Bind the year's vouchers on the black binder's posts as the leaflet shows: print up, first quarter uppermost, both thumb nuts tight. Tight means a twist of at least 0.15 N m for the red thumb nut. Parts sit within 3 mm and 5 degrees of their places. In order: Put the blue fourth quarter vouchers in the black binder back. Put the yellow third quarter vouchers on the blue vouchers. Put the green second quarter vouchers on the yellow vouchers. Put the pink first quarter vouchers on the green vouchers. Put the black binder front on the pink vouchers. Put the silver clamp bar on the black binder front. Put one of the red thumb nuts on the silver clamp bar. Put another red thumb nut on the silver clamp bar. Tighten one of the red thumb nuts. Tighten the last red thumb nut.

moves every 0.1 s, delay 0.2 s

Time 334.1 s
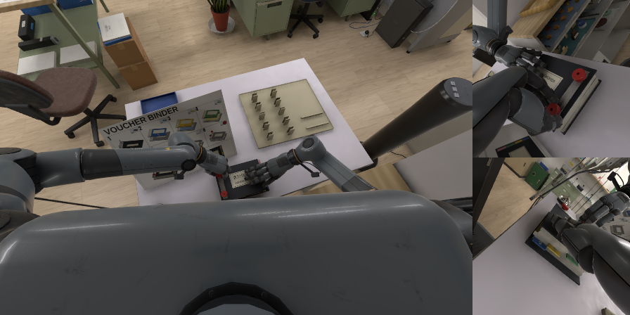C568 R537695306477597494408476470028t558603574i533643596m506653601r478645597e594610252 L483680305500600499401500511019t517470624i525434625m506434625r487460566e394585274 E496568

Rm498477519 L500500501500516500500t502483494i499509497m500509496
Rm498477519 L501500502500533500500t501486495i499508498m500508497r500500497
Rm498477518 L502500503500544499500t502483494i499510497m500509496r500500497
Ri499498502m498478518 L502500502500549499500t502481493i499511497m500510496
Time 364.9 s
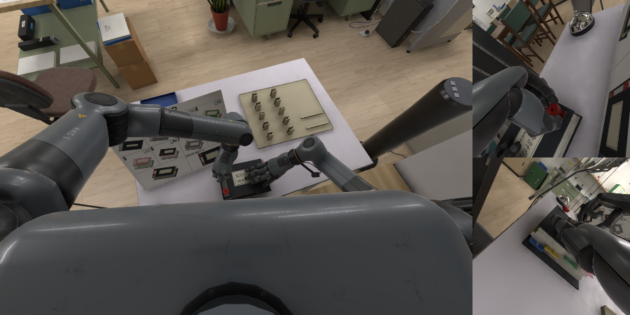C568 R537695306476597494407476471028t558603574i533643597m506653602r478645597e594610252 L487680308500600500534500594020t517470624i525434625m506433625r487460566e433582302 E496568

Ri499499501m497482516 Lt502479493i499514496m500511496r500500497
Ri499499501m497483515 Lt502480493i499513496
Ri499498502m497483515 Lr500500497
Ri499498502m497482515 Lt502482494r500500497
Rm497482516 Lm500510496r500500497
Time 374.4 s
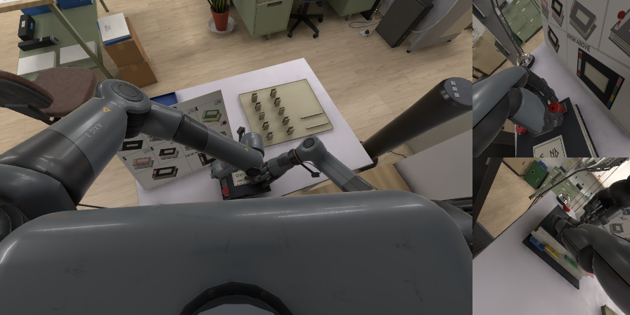C568 R537696306477597494407476471029t558603574i533644595m506654600r478645596e594610251 L487680307500600500594500534013t520467623i525434625m506441623r486457556e444578306 E496568

Ri500498502m497481517 Li500499500
Rm497481518 Lt500501500i500499500m500498500
Ri500498502m497481518 Lt499502500i500499499m500497500
Rm497481518 Lt499503500i500497500m500496500
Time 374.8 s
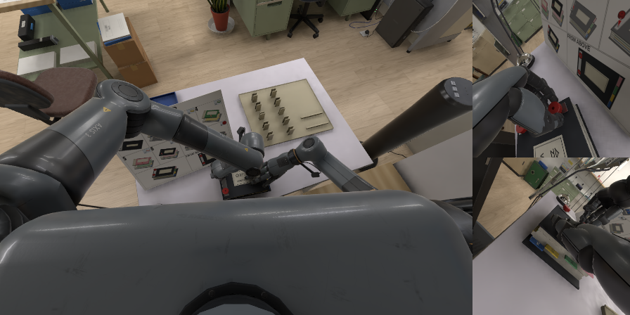C568 R537696306477597494407476471029t558603574i533644596m506653601r478645596e594610252 L487680307500600500594500534016t521469623i525432626m506440624r486457556e444578306 E496568

Rm497481517 Lt498507500i500495499m500490500r500502504
Rm497480517 Lt497506501m500490501r500503506
Ri500498503m497480517 Li500500499m500490501r500502507
Rm497481517 Lt498502500i500502500m500497501r500501506
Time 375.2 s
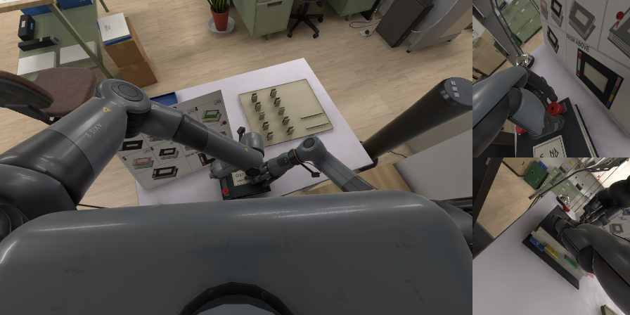C568 R537695306477597494407476471029t558603574i533643596m506653601r478645597e594610251 L487680307500600500594500533026t520474623i526429625m506433624r487458558e444578306 E496568

Ri500498502m497481517 L500500500m500501500r500500505
Ri499496504m497481517 Lt499500500
Ri500498502m497480517 Lm500502500
Ri499494505m497481517
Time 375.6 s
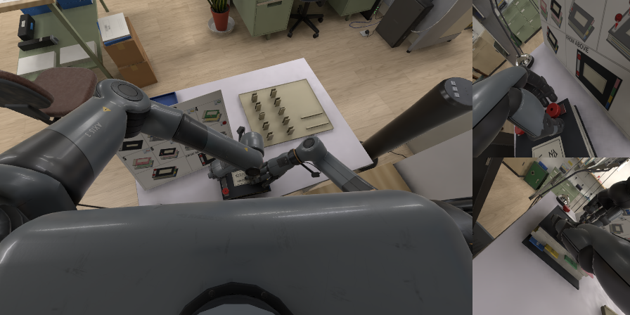C568 R537695306477597494407476471028t558603574i533643597m506653601r478645597e594610251 L487680307500600500594500533031t518476623i526430624m506429624r487460565e444578306 E496568

Ri500499500m497481517
Rm497482516
Ri500499500m497482516 Lt500501500m500499500
R502506497i500498502m497481517 L500496501t500503500i500497500m500497500
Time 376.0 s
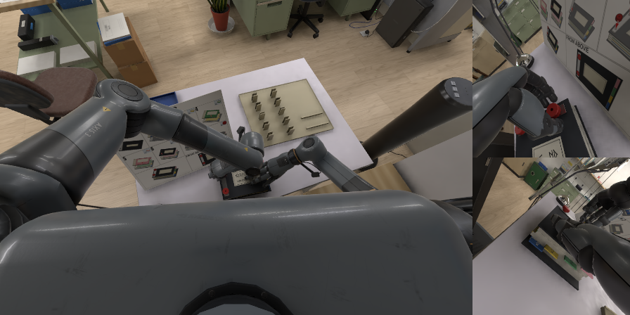C568 R537695306476597494407476471028t558603574i533642596m506653602r478645597e594610251 L487680307500600500594500534030t517476624i526430624m506430625r487459566e444578306 E496568

R502500497i500499501m497481517 L500489501
R502493497m497482516 L500484500
R502487497m497483514 L500483500i500500501m500501500
R502482497i500501500m497487511 L497482496t500505500i500495500m500495500
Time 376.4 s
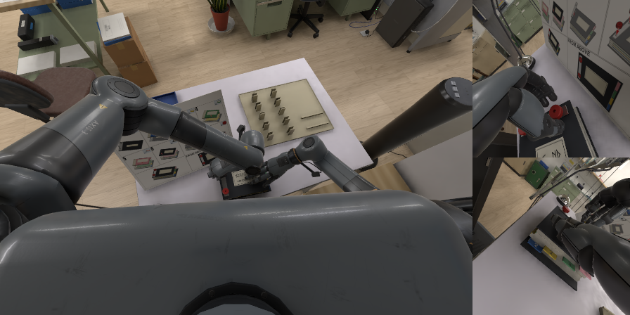C568 R537694306478597494407478471026t558603574i533641597m506650605r478645597e595609251 L487677307500600500594500533035t517479624i526427624m506427625r487459566e443577306 E496568

R502479498m497492506 L492481490t500511500i501490500m500489500e488485505
R503478495i500501500m498503498e511493491 L488481487t500516500i501484500m500484500
R507478488m499514488e512491485 L486481485t500518500i502482500m500482500
R510480484m500516486 L487480484
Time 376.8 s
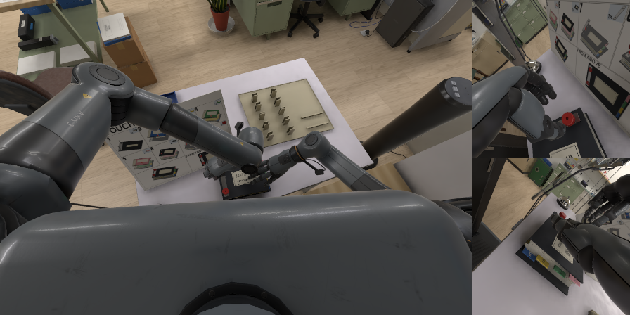C568 R538685305483598495406482470019t558603574i533643597m506635617r478645597e599606249 L485669304500600500594500533049t517486624i526421625m506420625r487459566e439571308 E496568

R510481483m500512488 L488481484
R510481483 L488481485
R510480483 L487481486
R510481483 L490486490
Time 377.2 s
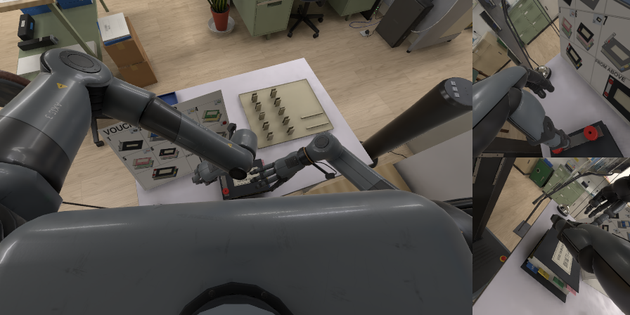C568 R542676298484599495406483470027t558603574i533643597m506652603r478645597e606601242 L479660297500600500594500533079t517501624i528405625m506405625r487459566e432565309 E496568

R510481483 L495494495
R508486488
R504494495
hold
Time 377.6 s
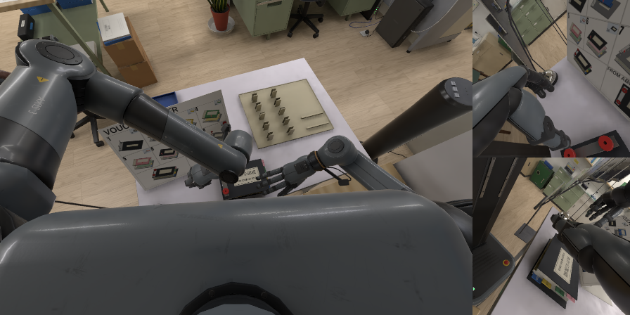C568 R546668291484599495406483470028t558603574i533643597m506653602r478645597e612594234 L476655294500600500594500533079t517501624i528405625m506405625r487459566e427561309 E496568

hold
hold
hold
hold
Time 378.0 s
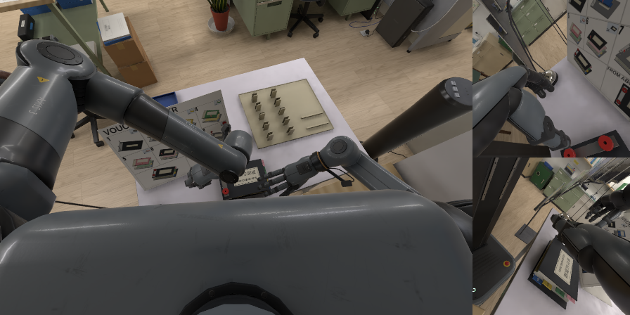C568 R547667290484599495406483470028t558603574i533643597m506653602r478645597e613593233 L476655294500600500594500533080t517501624i528405625m506405625r487459566e427562309 E496568

hold
hold
hold
L500500500
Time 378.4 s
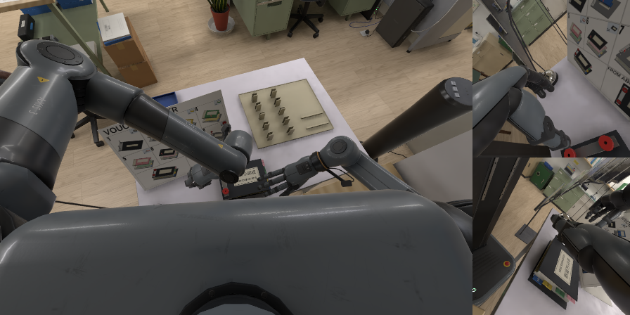C568 R547667290484599495406483470028t558603574i533643597m506653602r478645597e612593233 L476655294500600500594500533080t517501624i528405625m506405625r487459566e427562309 E496568

hold
hold
hold
hold
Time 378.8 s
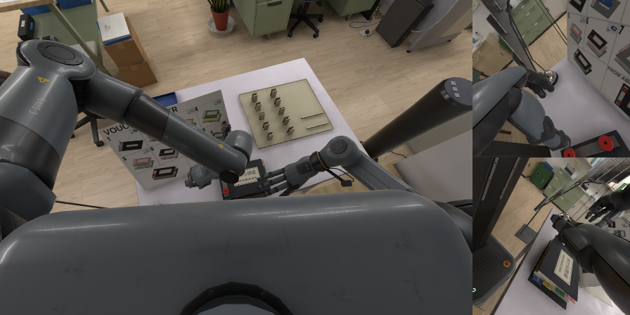C568 R547667290484599495406483470028t558603574i533643597m506653602r478645597e613593233 L476655294500600500594500533080t517501624i528405625m506405625r487459566e427562309 E496568

done
